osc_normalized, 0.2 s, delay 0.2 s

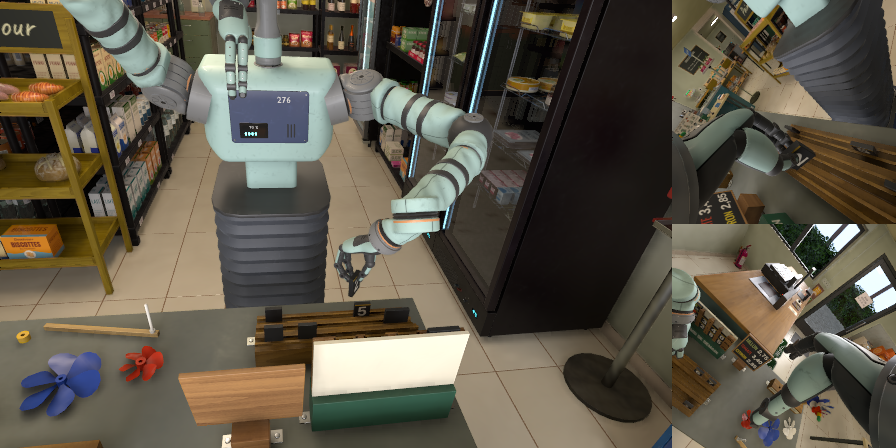R 404 -40 540, 0 0 -100, 100 0 0, 81, tips 13 -10 103, 18 89 104, 3 90 105. L 454 160 184, -1 0 -100, 51 86 -1, 5, tips 13 -30 104, 18 -47 105, 3 -48 105. Base. Camera 1074 8 701, -83 14 -53, 14 99 5

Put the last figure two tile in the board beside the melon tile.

[0.000, 0.000, 0.000, 0.000, 0.000, 0.000, -1.00, 0.000, 0.000, 0.000, 0.000, 0.000, 0.000, 0.000, 0.000, 0.000, 0.128, 0.057, 0.069, -0.002, 0.005, 0.461, 1.00, 0.000, 0.000, 0.000, 0.000, 0.000, 0.000, 0.000, 0.000, 0.000, 0.000, 0.000, 0.000]
